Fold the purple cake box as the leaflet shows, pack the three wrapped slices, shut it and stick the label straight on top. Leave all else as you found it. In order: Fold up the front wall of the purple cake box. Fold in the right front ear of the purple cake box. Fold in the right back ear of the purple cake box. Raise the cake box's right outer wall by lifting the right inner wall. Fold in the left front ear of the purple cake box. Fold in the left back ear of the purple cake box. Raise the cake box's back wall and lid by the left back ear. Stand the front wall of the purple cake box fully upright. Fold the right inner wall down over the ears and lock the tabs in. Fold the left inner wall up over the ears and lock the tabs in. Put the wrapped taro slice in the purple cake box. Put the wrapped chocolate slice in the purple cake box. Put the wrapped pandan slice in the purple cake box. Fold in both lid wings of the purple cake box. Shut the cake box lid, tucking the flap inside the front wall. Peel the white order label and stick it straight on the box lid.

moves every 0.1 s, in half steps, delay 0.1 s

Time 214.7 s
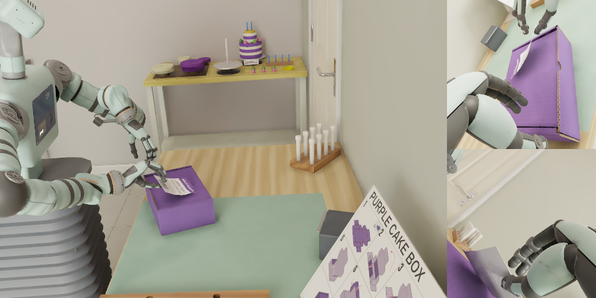C524 R446652546568564534557424529009t513523604i518545606m503544605e383610460 L425652586501600500416501555042t513488605i517433605m503434605e407646662

R499484503t501509498i499497498m500500499 L439558470499486503500
R497472503 L467582480501492502500
R497468503t500506499i500497499m500498500 L488592485
R499472503 L503586490
R499482503m500498500 L521560499
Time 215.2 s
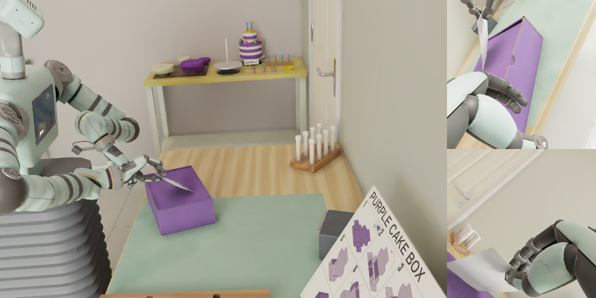C524 R446648546568565534557424530000t513531603i517542604m503544604e382607459 L411670578500600501411499545042t513488605i517433605m503434605e401655656

Rt500504499i500497499m500498499 L532534506e512482528
Ri499496499m500497499 L532514512498504501500e516478528
L527502516498506501500e514480527
L525496517499506498500e513480525
Rt501505499i500496499 L527494516499506498500
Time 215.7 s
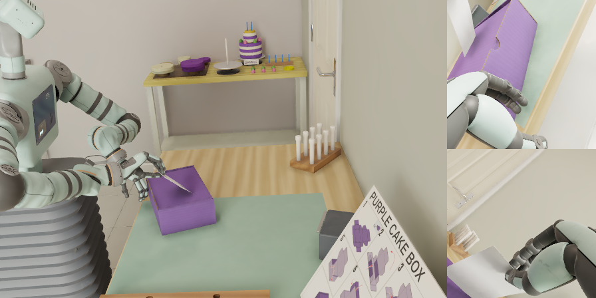C524 R446646546568565534557424529000t513531603i517541604m503542604e382606459 L418680579500600501412499548042t513488605i517433605m503434605e403652663

Rm500499500 L527496516498506501500m500499500
Rt501506498 L524496515500508500500
Ri500495498m500498500 L524498515500508500500
L517494513500506500500
L494478506
